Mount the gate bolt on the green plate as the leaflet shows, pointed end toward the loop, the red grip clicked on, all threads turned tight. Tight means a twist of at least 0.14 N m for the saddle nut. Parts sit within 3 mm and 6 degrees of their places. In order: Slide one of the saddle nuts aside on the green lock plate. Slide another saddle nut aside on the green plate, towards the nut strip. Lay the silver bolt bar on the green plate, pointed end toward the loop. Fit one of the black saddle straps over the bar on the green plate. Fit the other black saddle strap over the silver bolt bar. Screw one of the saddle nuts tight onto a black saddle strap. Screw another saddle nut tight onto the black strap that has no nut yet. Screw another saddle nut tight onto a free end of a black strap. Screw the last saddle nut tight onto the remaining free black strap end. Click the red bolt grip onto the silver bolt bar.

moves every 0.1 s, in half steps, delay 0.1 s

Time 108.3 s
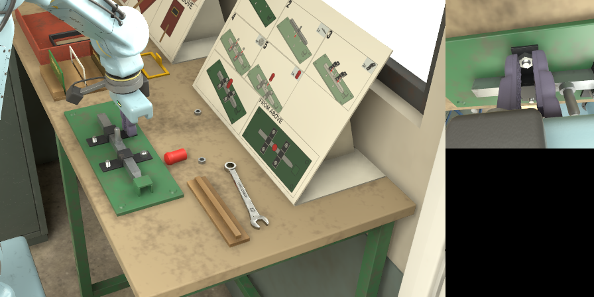C536 R460682510501600501542500409012e428580453

R504500498501612502500
R504500498501614502500
R503500497501614502500
R503500497502618504500e473506518
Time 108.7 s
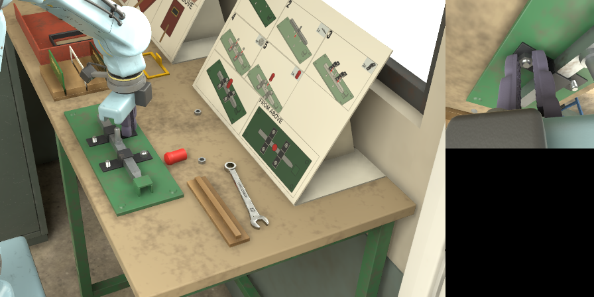C536 R462682510501600500460500409012e424581456

R502500495502620504500
R502500495501618502500
R499500494501618502500
R499500494502608499500
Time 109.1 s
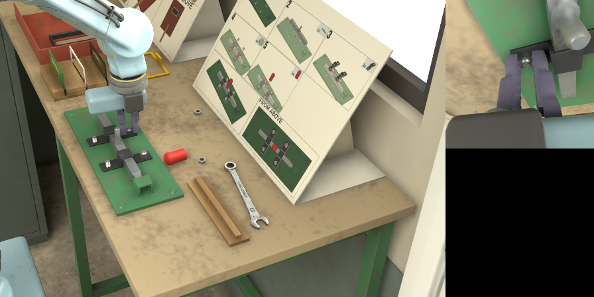C536 R462682508500600500403500475012e418582460

R498500496500594500500
R498500496500568500500
R499500498500532500500
hold
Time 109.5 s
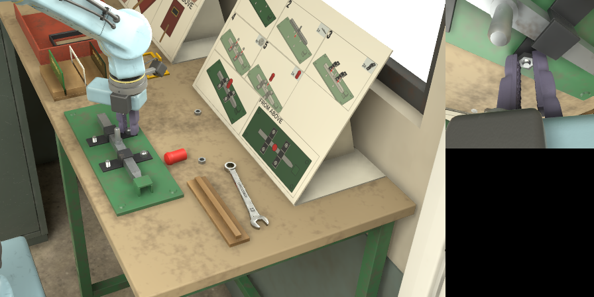C536 R462682508500600500406501534012e412584463

hold
R502500499500502500510
R504500498500502500505
hold
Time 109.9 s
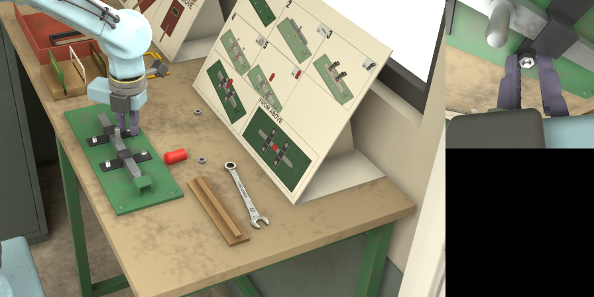C536 R463682508500600500406500535021e412584463

hold
hold
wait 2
R500478500502498499500
R504456498502492499500
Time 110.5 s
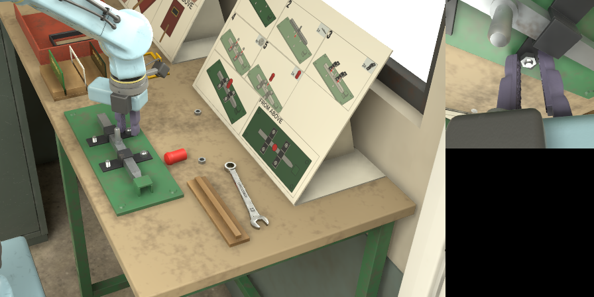C536 R463682507500600500406501535017e412584463

R508452494502482499500
R515462494501470497503
R521472493505454496500
R526480489504442494500
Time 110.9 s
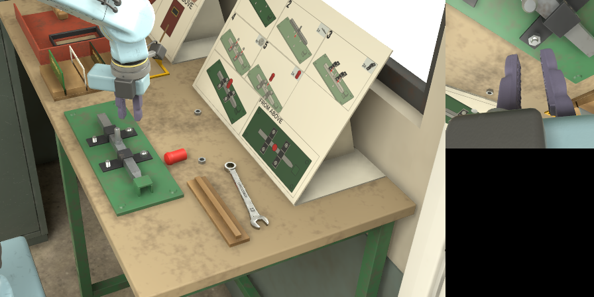C536 R465672506502600502402501518020e413581457

R535488485504430489500
R538494483504420489500
R539496480501414488500
R540498482499412487500
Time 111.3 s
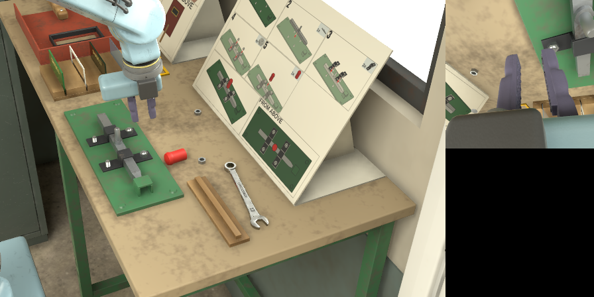C536 R473670503506600508407508463020e419578450

R538498481497414488500
R539500480494414492500
R538500481490414493500
R538502481489414494500
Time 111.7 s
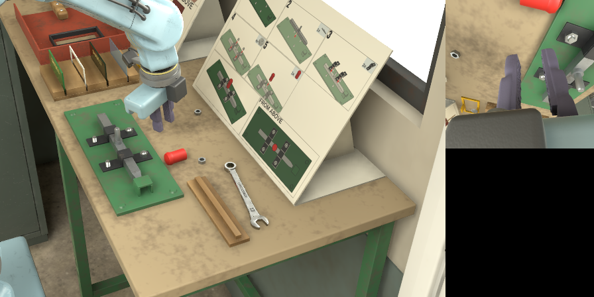C536 R481670499507599510449512415020e425577447

R539502479488412497500
R537502479489414500500
R533506481488418503500
R531512482490424502500
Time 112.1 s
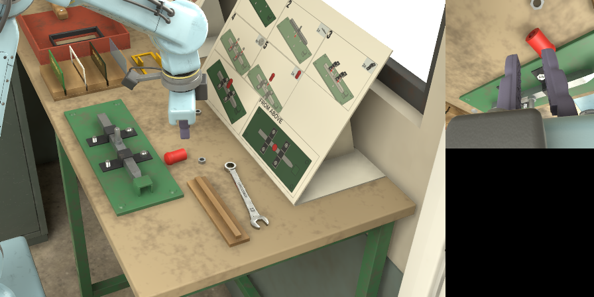C536 R489670495503600505512505401020e433578446

R527520486492440501500
R519526489495456502500
R508534494496474502500
R505536496498488501500
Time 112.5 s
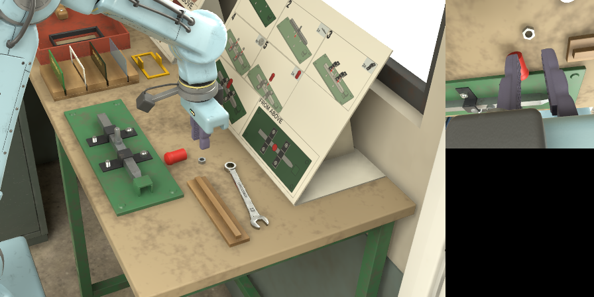C536 R495675492500600501551501414020e440581448

R502522499500494500500
hold
hold
R500500500
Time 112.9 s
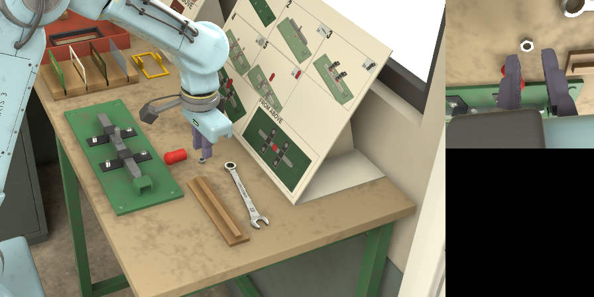C536 R495679492500600500555500416020e442582449

hold
R500508500500502500500
R501520502
R501530502
R500530500500502500500e504510520
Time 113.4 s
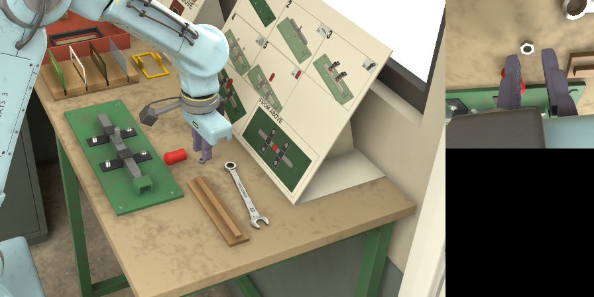C536 R495681492500600500554500416020e443583450

R499522498e502506514
hold
hold
hold
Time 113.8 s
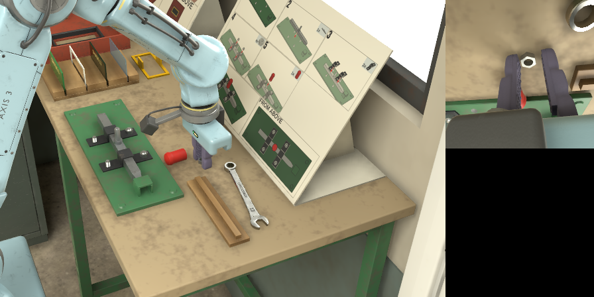C536 R495685492500600500553500415020e443584453

R500502500500500500480
hold
hold
hold
hold
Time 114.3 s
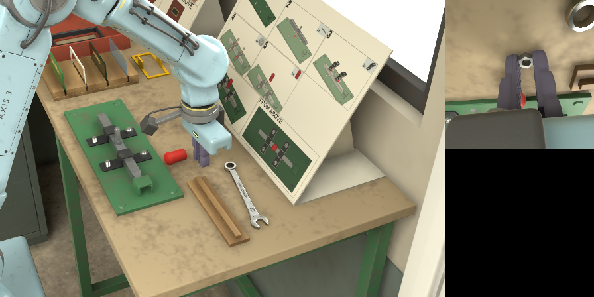C536 R495685492500600500553500415012e443584453

hold
hold
hold
R498480501500496500500
R496460500502492499500
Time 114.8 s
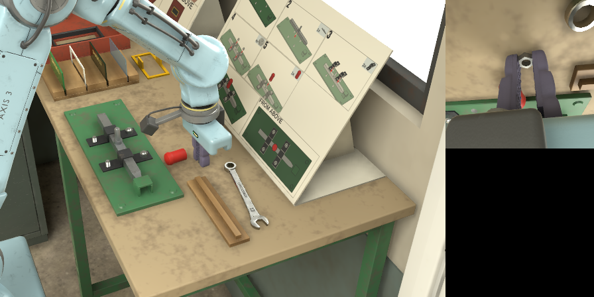C536 R495685492500600500553500415012e443584453

R486452498503478497500
R473462494506462493500
R462474493508442488500
R449482489508426483500
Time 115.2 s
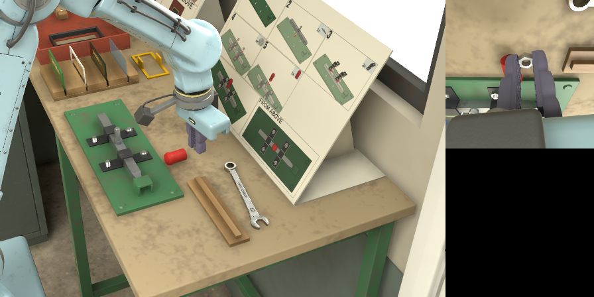C536 R492677492502600503566501425012e439580446

R445488489505420482500
R442490488504416483500
R441494489498414486500
R440494487493414488500
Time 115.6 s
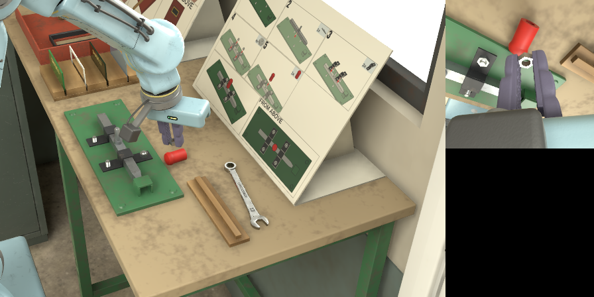C536 R481673489510599512597493475012e430574435

R439494485488414492500
R438496483485412496500
R438498483482412499500
R441500485480418504500
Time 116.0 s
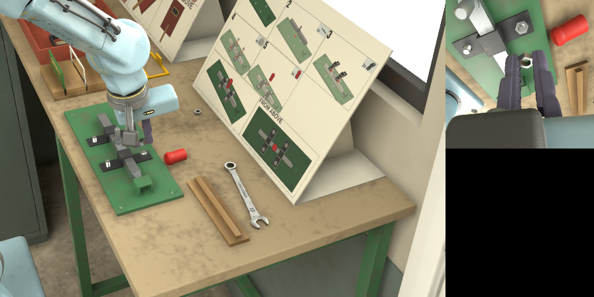C536 R467672485509599511590487541012e424572428

R445504485484426507500
R456510489488440507500
R473522492492462506500
R486532498495480504500
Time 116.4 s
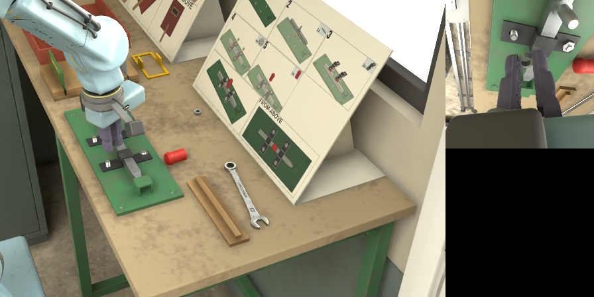C536 R456673482502600502556497583012e422571426

R496522500498492501500
hold
hold
hold
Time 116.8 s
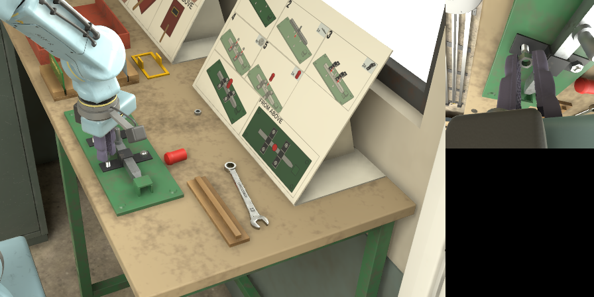C536 R454677482500600500547500588012e424572429

hold
R500502500
R502508499
R502510499
R502510499
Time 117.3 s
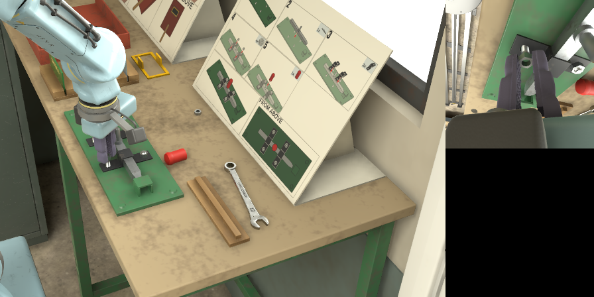C536 R454679481500600500548500588012e424572429

R500512500
R500512500
R500508500
R500504500
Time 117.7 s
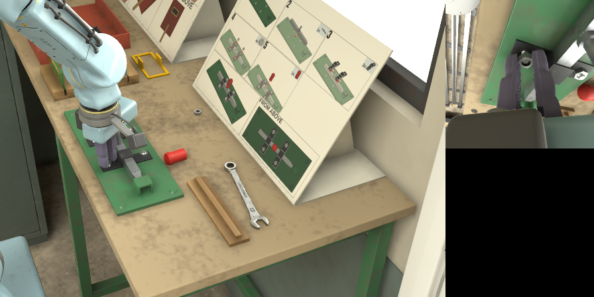C536 R454681481500600500548500588012e425572430

hold
hold
R498502501500532500500
R496502502501566502500
R497502503501586502500
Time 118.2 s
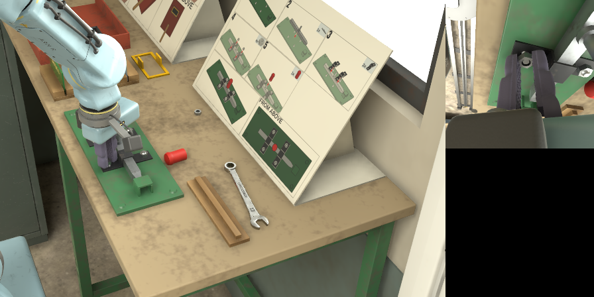C536 R454681482500600500561500579012e425572431

R497502503500596500500
R498502505500600500500
R500502504501602502500
R500502504501600502500
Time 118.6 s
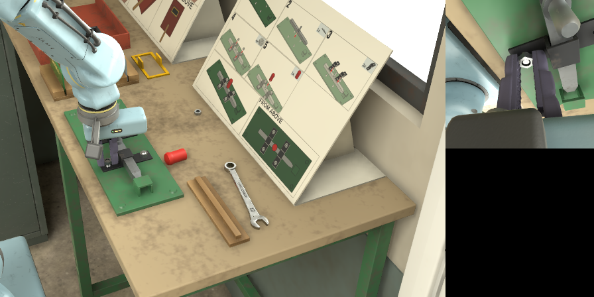C536 R453681482500600500598500519012e424573432

R500502504500600500500
R502502504500602500500
R502502504501602502500
R503502503501606502500
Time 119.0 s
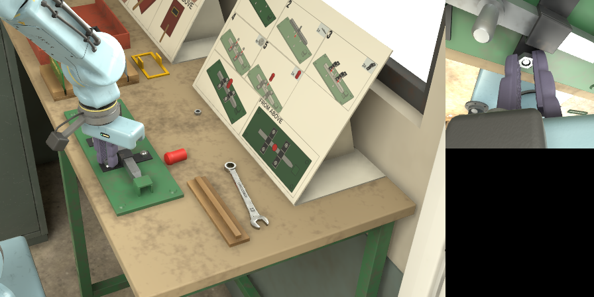C536 R453681483500600500585500447012e424573433

R503502503501606502500
R505502502501606502500e490502513
R504502500501606502500
R504502500501606502500
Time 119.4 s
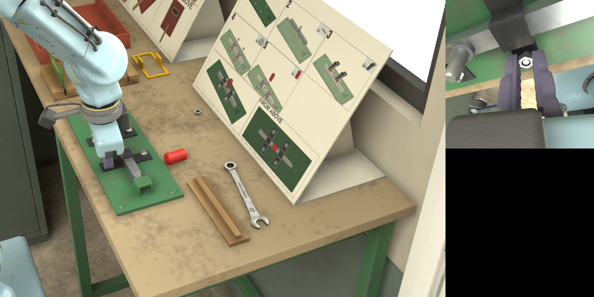C536 R454681484500600500522500402012e422573435

R505502498501604502500
R505502498501606502500
R505502496501606502500
R503502497501606502500
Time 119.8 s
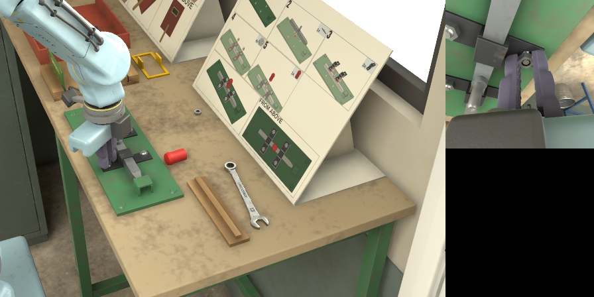C536 R455681484500600500446500416012e421573436

R502502495501606502500
R502502495501604502500
R500502496501596502500
R500502496500582500500
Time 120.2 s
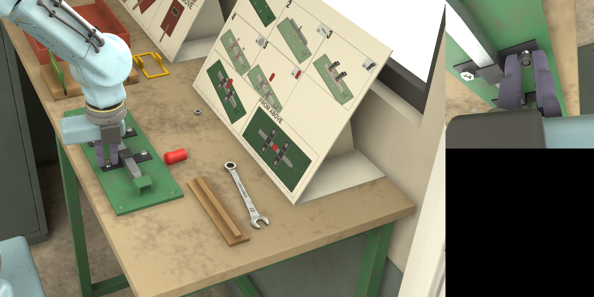C536 R456681483500600500402500478012e420573437

R498502496500552500500
R499502498
R500502500500504500500
hold
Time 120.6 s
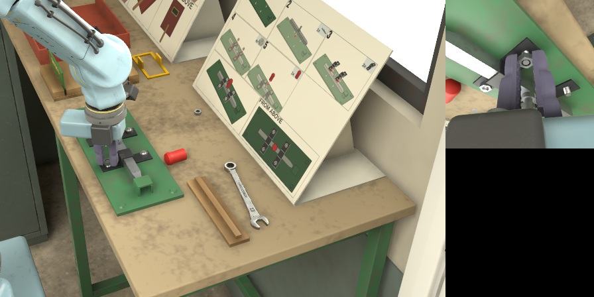C536 R456681483500600500400500510012e419573437

R500502500500500500510
R502502499500498500505
R504500498500496500500
R503492501500470500500
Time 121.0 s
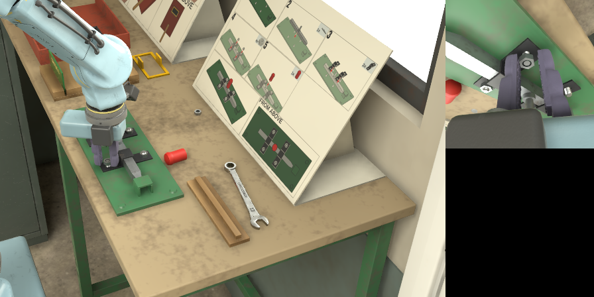C536 R456681483500600500400500509017e419573437

R502486504500436500500
R498488505500412500500
R497494508500398500500
R494498507499394498500
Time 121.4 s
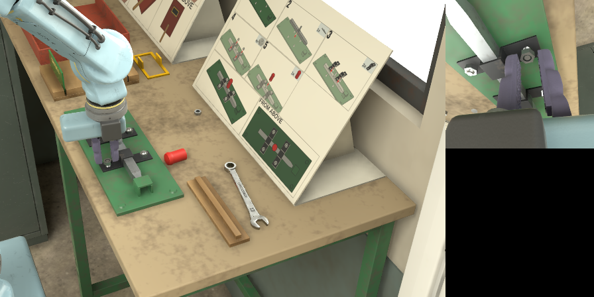C536 R456679483500600500409500460017e420573435

R493500505499394498500
R493500503500392500500
R493500503500396500500
R493500503499398498500
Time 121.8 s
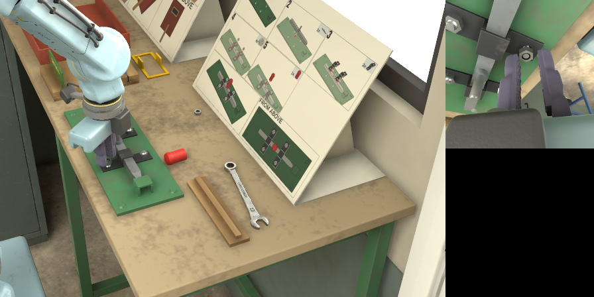C536 R455679484500600500466500406017e421573434

R492500501499396498500
R493500499500398500500
R492500497500398500500
R494500496499398498500
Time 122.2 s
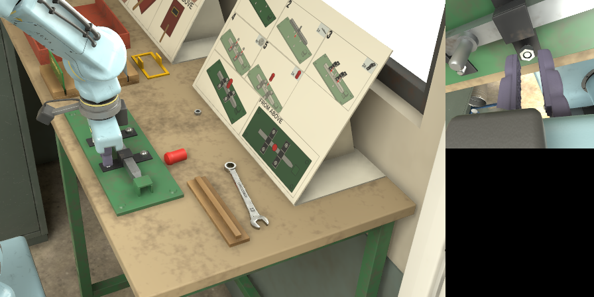C536 R453679484500600501541501409017e422573433

R496500495499396498500
R495500493499398498500
R497500493499398498500
R499500492500398500500
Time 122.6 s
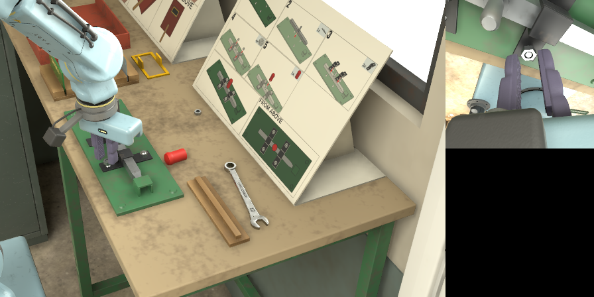C536 R452679483500600500593500464017e422572431

R501500493500402500500
R502500495499402498500
R502500495499402498500
R504504494500406500500
